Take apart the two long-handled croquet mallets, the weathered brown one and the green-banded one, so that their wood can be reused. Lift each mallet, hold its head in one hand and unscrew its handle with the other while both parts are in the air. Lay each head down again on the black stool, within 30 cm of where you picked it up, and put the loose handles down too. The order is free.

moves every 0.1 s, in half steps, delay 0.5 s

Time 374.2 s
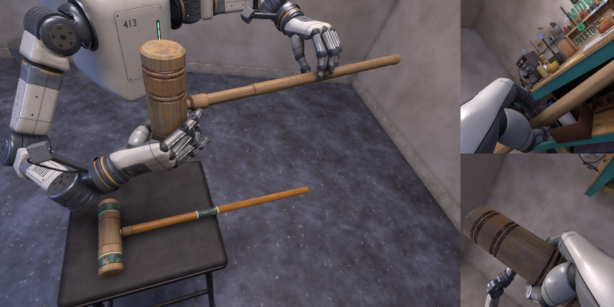C547 R485572340538468587586478454035t516527623i521594627m504559625r488574622l472603603e395616348 L557565377533575443466566567021t516472625i521435625m504435625r488436622l472439609e534560488

L510498498535498518500
L510498498535498518500t501468487r500504498
Ri502493502 L510498498535498518500
L511500497535498518500
L513500498535498518500
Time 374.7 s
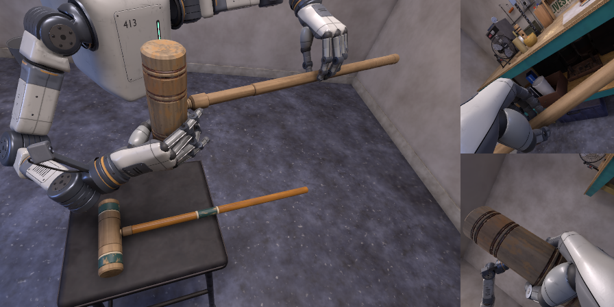C547 R485572340538468587586478454035t516527623i521594627m503560625r488574622l472603603e395616348 L557564377517594470457534584021t516472625i521435625m504435625r488437622l472439609e539552477

L513502498535496518500t500468487r500503499
L513502498535496518500
L513502498535498518500e480468426
L513504498535498518500e474472421
L511502499532496515500e472482417
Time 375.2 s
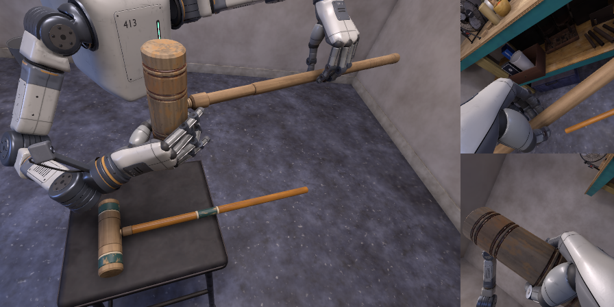C547 R485572341538468587586477454037t515527623i522597627m503559625r488574622l472603603e396616348 L558564377500600502455498589021t516471625i521435625m504435626r488437621l472439609e540544461

L510504501528496511500e473492425
Ri500491501 L510504501520496507500e475496441
L509504502514498505500e479498460
Le489500482
hold
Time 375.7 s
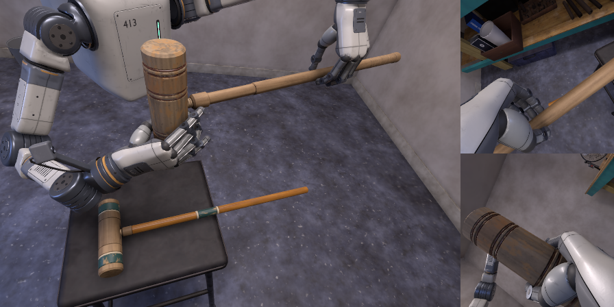C547 R485572341537468587586477455037t515527623i522597627m503560625r488574622l472603603e396616348 L558564377482593532458463583021t516471625i521435625m504435626r487437621l472439609e536537441

R496498496
hold
Lt499468487i500517494m501510496r500502500
L507504507496496496500
L507504507490496491500
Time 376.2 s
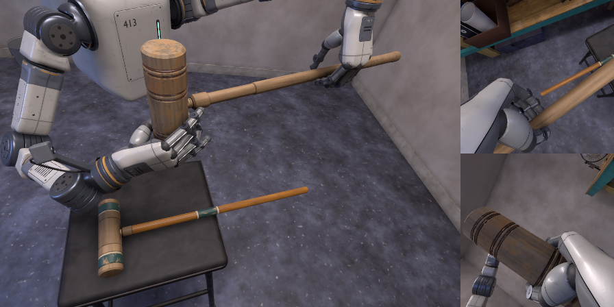C547 R485572341537467587586477454036t515527623i521595627m503560625r488574622l472603603e396616348 L558564376476587544461450578021t516471625i521435625m504435626r487437621l472439609e530535427

L506502508482498487500t498469487r500504499
L503500508474498485500
L505500510472498483500
L505500510474498485500
L506502505
Rt501517496i499492501m501489495 L509504502504496501500
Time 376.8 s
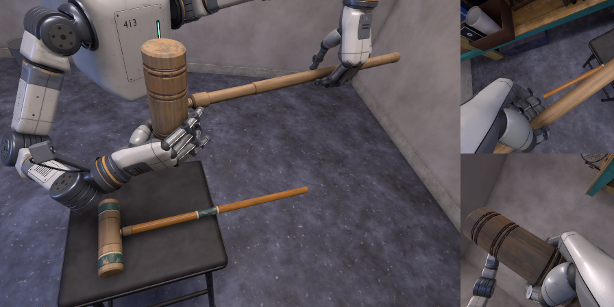C547 R485572341537468587586477454036t515527623i521595627m503560625r488574622l472603603e396616348 L559564377480590539459456580021t517471625i522435626m505435626r487436622l472439609e532535431

L510504498520496510500
L511504497529498515500
L510504498529498515500
L508504499525498511500
L507504501517498507500
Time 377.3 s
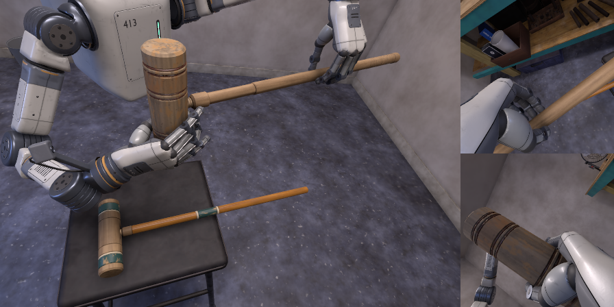C547 R485572341537468587586477454036t515527623i521595627m503560625r488574622l472603603e396616348 L558564377489597521456476586021t517471624i522434626m505435626r487436622l472439609e538538447

hold
hold
Rt499516496
hold
L506504502
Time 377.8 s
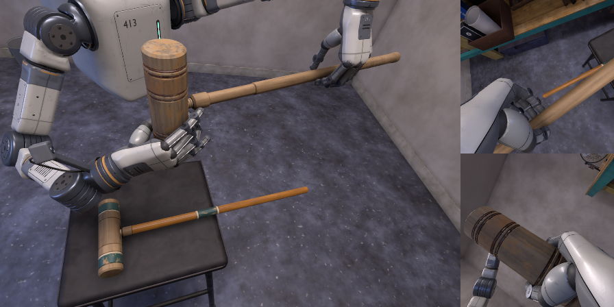C547 R485572341538467587586477454035t516528623i519595627m503560624r488574622l472603603e396617349 L559564377477588542460452578021t517471624i522435626m505435626r487436622l472439609e532536430

L503506500501496499500
L501508496501494499500
L498508493
L498506493
hold
Rt498516496i502493502
hold
